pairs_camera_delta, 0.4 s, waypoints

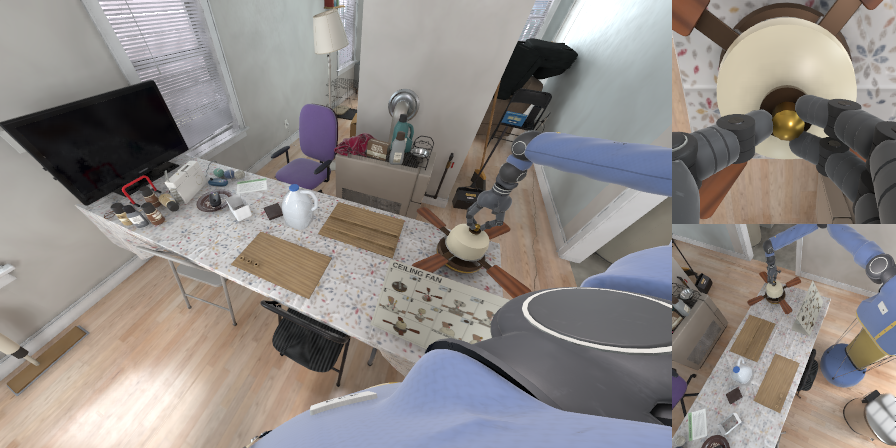R 609 4 974, 0 70 71, -88 -33 33, 13, tips 0 -19 175, 15 18 177, -15 15 176. Base. Head -23 46. Camera 1698, -1 -69 -72

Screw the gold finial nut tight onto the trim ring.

position x=-3 y=+1 z=-1 rotation rx=+0.2 ry=+30.8 rz=+31.7 grip=-13 thumb thumb_x=+0 thumb_y=+18 thumb_z=-7 index index_x=+0 index_y=-13 index_z=-5 middle middle_x=+0 middle_y=-10 middle_z=-4 | base forward=+0 left=+0 turn_left=+0.0 | head pan=+0.1 tilt=+0.0
